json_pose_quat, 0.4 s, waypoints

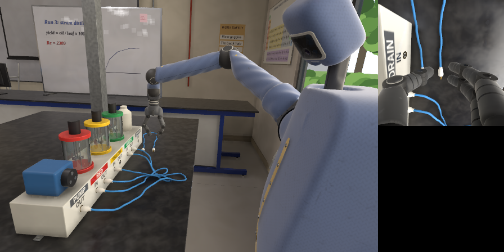R 842 -559 1006, 0 0 -100, -93 -38 0, 31, tips 0 -27 177, 15 26 178, -15 26 178. Base. Camera 193 603 1446, 32 -90 -28, -94 -35 4
{"arm": {"position": [0.842, -0.559, 1.006], "rotation": [0.002, -0.831, 0.557, 0.001], "gripper": 0.031, "thumb": [0.000, -0.027, 0.177], "index": [0.015, 0.026, 0.178], "middle": [-0.015, 0.026, 0.178]}, "base": [0.000, 0.000, 0.000]}

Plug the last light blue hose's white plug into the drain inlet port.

{"arm": {"position": [0.846, -0.573, 0.989], "rotation": [0.000, -0.850, 0.527, -0.004], "gripper": 0.030, "thumb": [0.000, -0.028, 0.177], "index": [0.015, 0.025, 0.178]}}
